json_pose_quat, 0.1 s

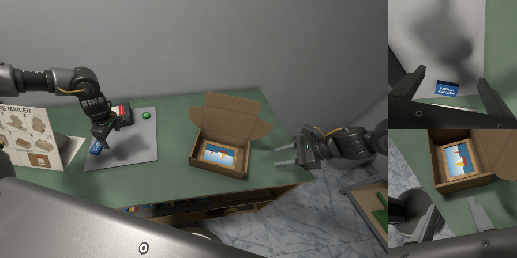R 480 -210 980, 3 64 -77, 100 -5 0, 50. L 425 476 930, -1 12 -99, -100 -7 0, 87. Base. Head 15 52. Camera 123 20 1515, 59 16 -79, 26 -97 0
{"right": {"position": [0.480, -0.210, 0.980], "rotation": [0.233, -0.683, -0.648, -0.244], "gripper": 0.050}, "left": {"position": [0.425, 0.476, 0.930], "rotation": [0.042, -0.732, 0.679, 0.046], "gripper": 0.087}, "base": [0.000, 0.000, 0.000], "head": [0.263, 0.907]}

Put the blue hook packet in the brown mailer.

{"left": {"position": [0.418, 0.545, 0.928], "rotation": [0.053, -0.737, 0.672, 0.055], "gripper": 0.090}}
